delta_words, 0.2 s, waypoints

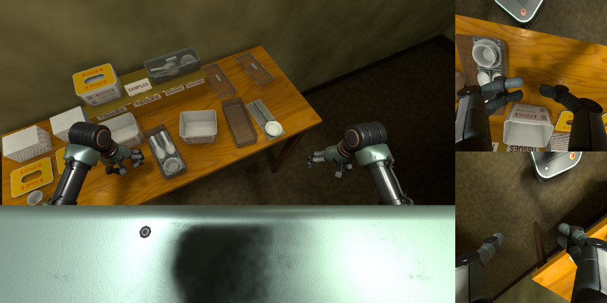R 358 688 251, 0 100 0, -94 0 33, 87, tips 0 -53 146, 12 52 147, -12 51 147. L -362 685 252, -1 100 0, -84 -1 -55, 23, tips 0 21 130, 12 -19 131, -12 -19 131. Base. Head 0 65. Camera 834, 0 91 42, 100 0 0

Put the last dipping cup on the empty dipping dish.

R right 0 open 1t500500500i500500500m500500500 L right 0 close 1t500501500i500500500m500500500 B502520523
